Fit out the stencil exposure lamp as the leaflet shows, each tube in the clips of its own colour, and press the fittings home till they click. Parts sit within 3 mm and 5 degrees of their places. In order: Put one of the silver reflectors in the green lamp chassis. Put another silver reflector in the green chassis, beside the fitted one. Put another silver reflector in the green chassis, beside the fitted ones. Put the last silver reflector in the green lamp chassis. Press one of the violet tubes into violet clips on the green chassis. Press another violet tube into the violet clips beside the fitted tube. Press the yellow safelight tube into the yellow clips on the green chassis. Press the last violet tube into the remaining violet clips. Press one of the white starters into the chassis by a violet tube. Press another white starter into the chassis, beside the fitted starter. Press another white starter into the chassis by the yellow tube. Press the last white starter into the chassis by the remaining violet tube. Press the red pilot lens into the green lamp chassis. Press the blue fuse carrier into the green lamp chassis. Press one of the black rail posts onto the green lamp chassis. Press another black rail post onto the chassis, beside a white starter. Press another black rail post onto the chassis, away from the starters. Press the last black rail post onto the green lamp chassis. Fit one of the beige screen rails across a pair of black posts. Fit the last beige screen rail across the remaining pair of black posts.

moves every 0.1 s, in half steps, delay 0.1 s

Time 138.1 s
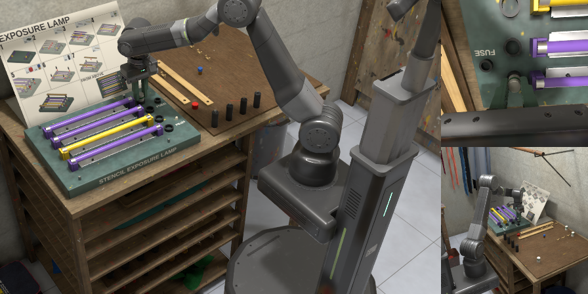C540 R455763622499600500422499438020e527659587

R504504499
R504496499
R504494499
R504492499
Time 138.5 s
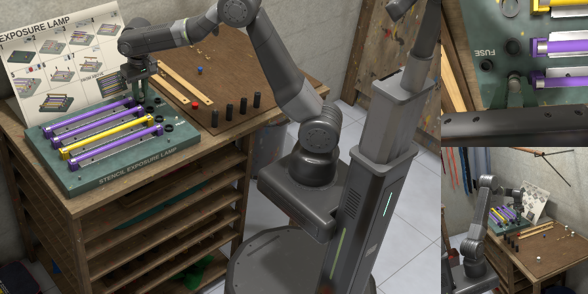C540 R455763622500600500422500438020e527659586

hold
hold
R504498499
hold
R503498501500500500500
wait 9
R503498501500500500510
hold
hold
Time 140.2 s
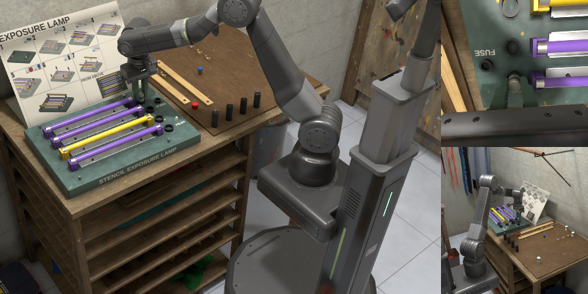C540 R455763622500600500422500438020e527659586

hold
R502498499
hold
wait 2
R508470502
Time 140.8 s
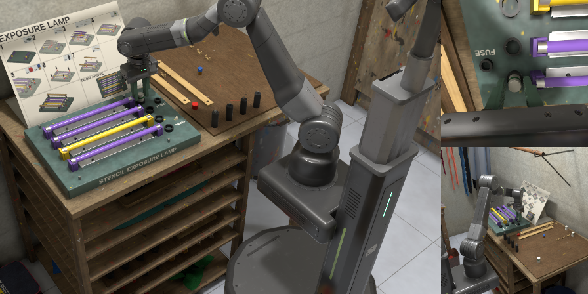C540 R455763623500600500422500438030e527659586

R519444506
R552448520
R585470532499500498504
R602486540
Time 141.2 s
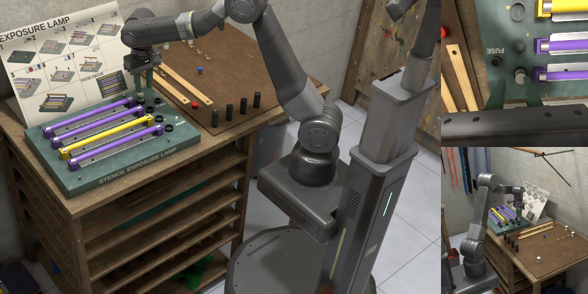C540 R463755626500600500422500438030e537652587

R603498541
R603504541
R603504541
R605504540
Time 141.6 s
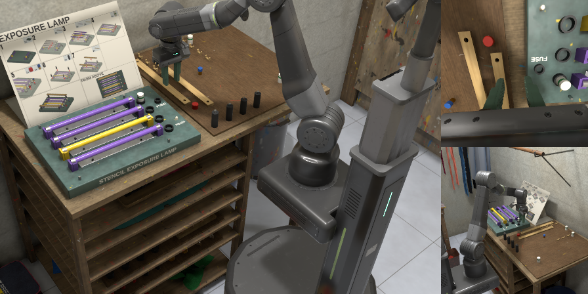C540 R485754635500600499422499438034e550646589

R603504541
R603504541
R603504541
R603504541
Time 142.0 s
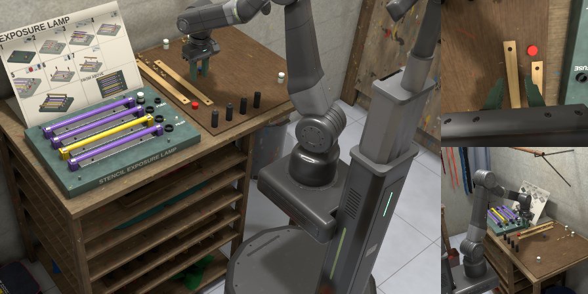C540 R507756644500600499422499438034e561642591

R603506541
R602506540
R602504540
R603504541502500499500
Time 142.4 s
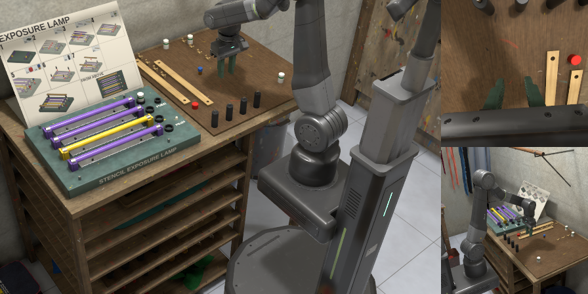C540 R529757653500600499422499438034e569641592

R601506542
R601506542
R601506542
R603504541
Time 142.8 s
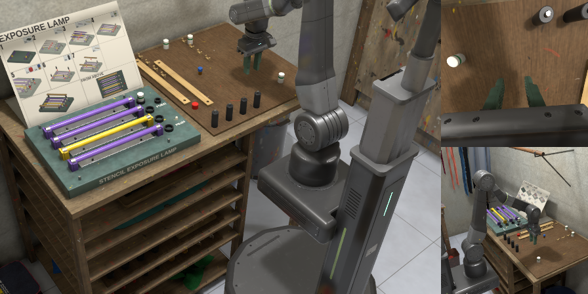C540 R552758662499600499422499438034e576640596

R599504539
R587504535
R568504529
R537502516
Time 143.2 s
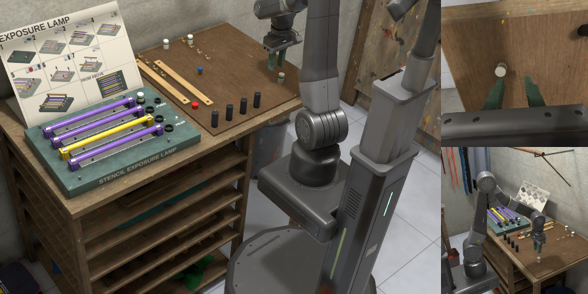C540 R573760671499600499422499438034e580641601

R512500504
hold
hold
hold
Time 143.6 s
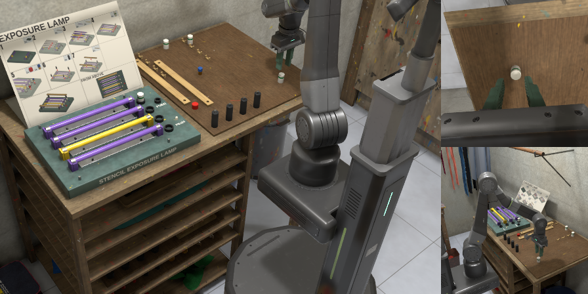C540 R575760671500600499422500438034e581641601

hold
R497500499
R496500498
hold
hold
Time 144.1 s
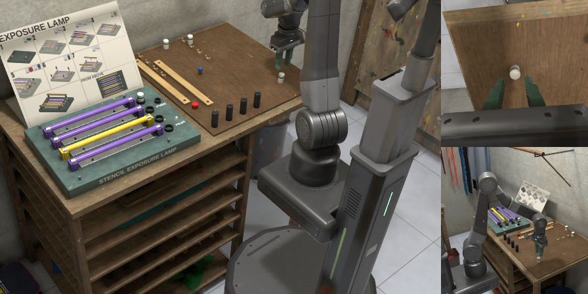C540 R574760671500600500422500438034e581641601

hold
R501522497501498502500
R499546496
R499550496
R501540497
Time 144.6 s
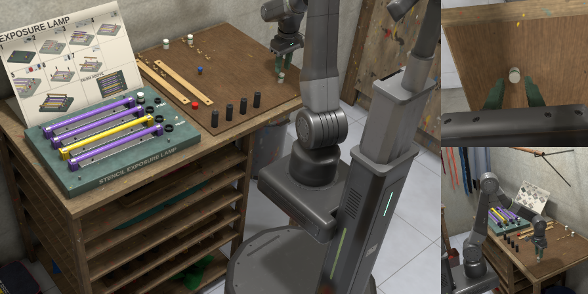C540 R574766671500600500422499437034e579643606

R501522497
hold
hold
R500498500500500500466
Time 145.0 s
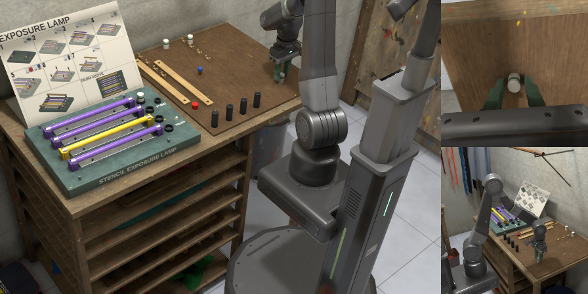C540 R574771671500600500422500437034e578644608

hold
R501500497
R501500497
hold
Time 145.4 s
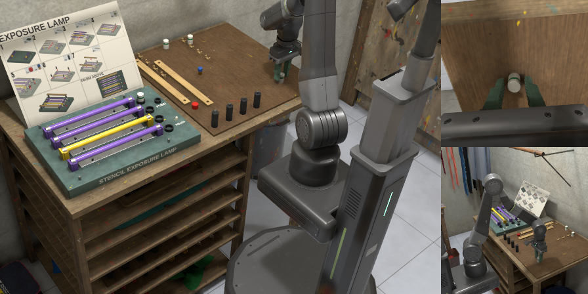C540 R574771671500600500422499437020e578644608

hold
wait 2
R484482491
R465468480
R439470464
